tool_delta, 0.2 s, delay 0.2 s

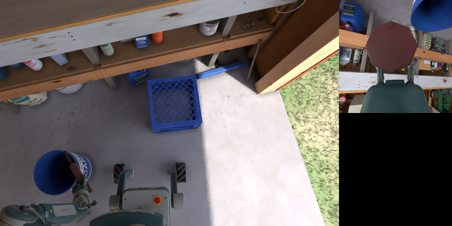R -432 1264 -92, -29 72 63, -81 16 -56, 35. Base. Camera 1851, 1 98 19, 100 -1 0

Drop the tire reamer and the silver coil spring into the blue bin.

R500500499500500500490 B484544512
